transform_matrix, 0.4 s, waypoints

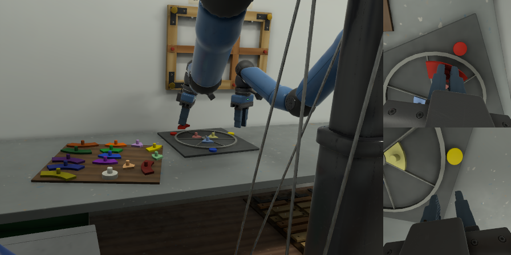R 613 -149 76, 0 1 -100, 46 -89 -1, 28. L 692 76 78, 11 18 -98, 87 -50 0, 10. Base. Camera -569 533 409, 90 -36 -26, -36 -93 4
right matrix: 0.886 0.463 -0.003 0.613 0.463 -0.886 0.007 -0.149 0.001 -0.007 -1.000 0.076; gripper: 0.028
left matrix: 0.488 0.866 0.107 0.692 0.847 -0.499 0.181 0.076 0.210 0.003 -0.978 0.078; gripper: 0.010
base: 0.000 0.000 0.000

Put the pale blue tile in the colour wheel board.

right matrix: 0.887 0.462 -0.003 0.617 0.462 -0.887 0.002 -0.176 -0.002 -0.003 -1.000 0.076
left matrix: 0.488 0.866 0.106 0.684 0.848 -0.499 0.178 0.050 0.207 0.003 -0.978 0.061; gripper: 0.000
